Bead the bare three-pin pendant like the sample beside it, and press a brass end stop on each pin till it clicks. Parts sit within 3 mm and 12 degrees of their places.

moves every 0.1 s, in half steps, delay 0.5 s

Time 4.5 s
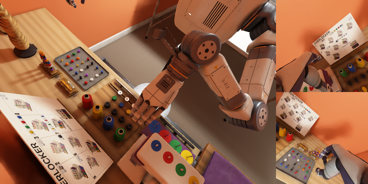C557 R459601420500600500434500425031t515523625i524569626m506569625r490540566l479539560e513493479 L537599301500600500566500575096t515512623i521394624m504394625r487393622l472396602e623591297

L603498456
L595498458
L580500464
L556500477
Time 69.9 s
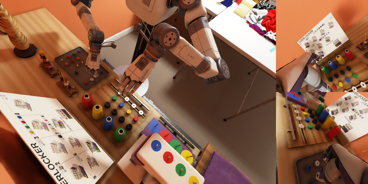C557 R481689390500600500497500400015t517526606i517568607m506543574r490541566l479539559e444640489 L525619334500600500566500575096t515512623i521394624m504394625r487393622l472396602e618605352

R500508500
hold
Ri500500501
hold
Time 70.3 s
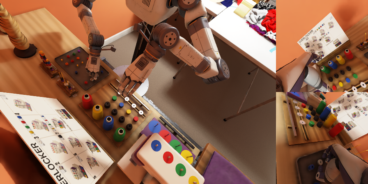C557 R481695390500600500497500400015t517526606i517568607m506543574r490541566l479539559e446642490 L525619334500600500566500575096t515512623i521394624m504394625r487393622l472396602e618605352

hold
Rt501505500i501495500
hold
Ri500495500
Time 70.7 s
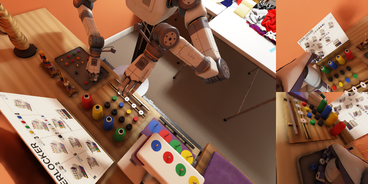C557 R481698390500600500497500400015t517526606i517568607m506543574r490541566l479539559e447643490 L525619334500600500566500575096t515512623i521394624m504394625r487393622l472396602e618604352

Ri500496501
Rt500499500i500500501
Rt500499499i500499499m500500499r500500499l500500499
R500496500t500500499m500500497r500500497l500500498
R500482500t500502499i500497499l501500497
R496454497m500500497r500500497
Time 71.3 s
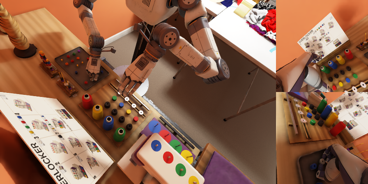C557 R481698390500600500497500400008t518530606i518563607m506543574r490541566l479539559e447643490 L525619334500600500566500575096t515512623i521394624m504394625r487393622l472396602e618605352

R494424497m500500497r500500497l501501498
R477406491t500502500m500500497
R450404483i500497500r499501498l500501499e454454482
R425412474m500501499l500501499
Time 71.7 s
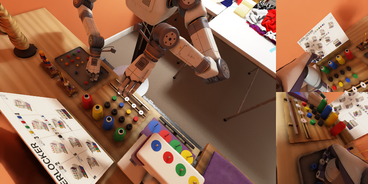C557 R481698390500600500497500400009t517529606i518562607m506543573r490541564l479539558e447643490 L525620334500600500566500575096t515512623i521394624m504394625r487393622l472396602e618605352

R413420470
R409424469
R407424469
R407424469
